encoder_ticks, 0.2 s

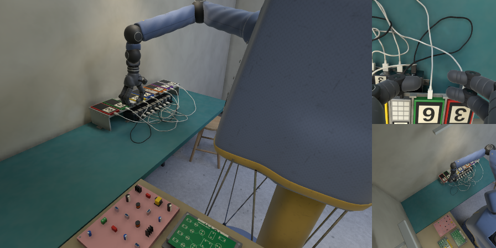R joints 100 32 -110 106 -70 5 75, 741 -104 145, 0 8 -100, 2 100 8, 41, tips 0 -32 159, 15 31 160, -15 31 160. Torso joints 742. Base. Camera -7 686 629, 40 -77 -49, -87 -49 5
3185,2411,801,3250,1253,2105,2896,41,0,-32,159,15,31,160,-15,31,160,742,0,0,2048

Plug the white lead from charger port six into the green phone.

3212,2418,803,3336,1233,2101,2970,40,0,-32,159,15,32,160,-15,31,160,745,0,0,2048
